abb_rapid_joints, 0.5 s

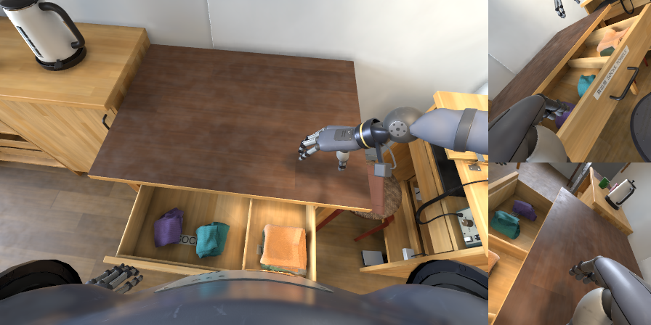R joints 84 64 -119 111 99 -25 -37, 426 -213 919, 0 0 -100, 34 94 0, 95, tips 15 -8 124, 21 102 125, 4 102 126, -12 102 122, -28 102 104. L joints 35 80 -143 117 89 56 -50, 97 304 816, 14 -10 -98, -80 58 -18, 96, tips 15 12 123, 21 -104 125, 4 -106 125, -12 -107 122, -28 -104 102. Torso joints 805. Base. Head 0 62. Camera 115 0 1497, 47 0 -88, 0 -100 0
T_ROB_R: MoveAbsJ [83.8,64.1,-119.2,111.1,98.5,-25.3,-37.4], vmax, fine, tool0;
T_ROB_R: g_MoveTo 95.2;
T_ROB_R: Set_thumb [14.9,-8.2,124.1];
T_ROB_R: Set_index [21.0,102.0,125.3];
T_ROB_R: Set_middle [4.0,102.0,125.5];
T_ROB_R: Set_ring [-12.2,102.0,121.9];
T_ROB_R: Set_little [-27.8,101.6,103.8];
T_ROB_L: MoveAbsJ [34.6,80.3,-142.7,117.3,89.2,55.6,-50.2], vmax, fine, tool0;
T_ROB_L: g_MoveTo 96.0;
T_ROB_L: Set_thumb [15.1,12.0,123.0];
T_ROB_L: Set_index [21.0,-103.9,124.9];
T_ROB_L: Set_middle [3.9,-106.2,124.9];
T_ROB_L: Set_ring [-12.4,-106.8,121.5];
T_ROB_L: Set_little [-28.2,-104.3,102.3];
Set_torso [804.8];
Set_base [0.0,0.0,0.0];
Set_head [0.0,62.0];

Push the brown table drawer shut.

T_ROB_R: MoveAbsJ [83.9,64.2,-119.2,111.2,98.5,-25.4,-37.3], vmax, fine, tool0;
T_ROB_R: g_MoveTo 95.5;
T_ROB_R: Set_thumb [15.0,-8.5,123.8];
T_ROB_R: Set_index [20.9,101.9,125.3];
T_ROB_R: Set_middle [4.0,102.3,125.1];
T_ROB_R: Set_ring [-12.2,102.2,121.8];
T_ROB_R: Set_little [-27.5,101.5,104.4];
T_ROB_L: MoveAbsJ [14.0,68.0,-130.6,109.1,96.1,74.0,-47.6], vmax, fine, tool0;
T_ROB_L: Set_thumb [15.2,12.1,123.3];
T_ROB_L: Set_index [21.1,-105.7,124.8];
T_ROB_L: Set_middle [3.8,-106.8,125.2];
T_ROB_L: Set_little [-28.2,-105.0,102.1];
Set_torso [803.9];
